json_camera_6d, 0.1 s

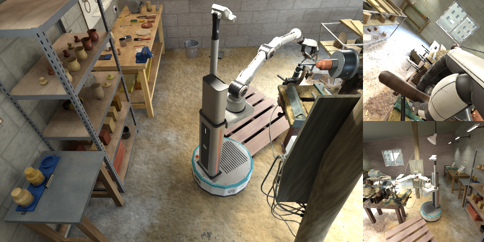R 1165 -604 2034, 34 69 64, 94 -30 -17, 26, tips 21 38 177, 30 86 178, 7 85 178, -17 82 172, -39 83 155. Base. Camera 1387, -5 -69 -72
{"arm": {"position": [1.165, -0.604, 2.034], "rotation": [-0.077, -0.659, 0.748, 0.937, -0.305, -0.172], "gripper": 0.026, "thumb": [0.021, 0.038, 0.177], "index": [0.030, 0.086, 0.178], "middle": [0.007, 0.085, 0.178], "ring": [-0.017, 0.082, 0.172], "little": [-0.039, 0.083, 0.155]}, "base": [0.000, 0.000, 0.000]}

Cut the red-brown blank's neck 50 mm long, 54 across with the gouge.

{"arm": {"position": [1.166, -0.601, 2.030], "rotation": [-0.076, -0.655, 0.752, 0.937, -0.304, -0.171], "gripper": 0.011, "thumb": [0.016, 0.066, 0.169], "index": [0.029, 0.071, 0.173], "middle": [0.007, 0.075, 0.174], "ring": [-0.017, 0.079, 0.172], "little": [-0.039, 0.083, 0.155]}, "base": [0.000, 0.000, 0.000]}
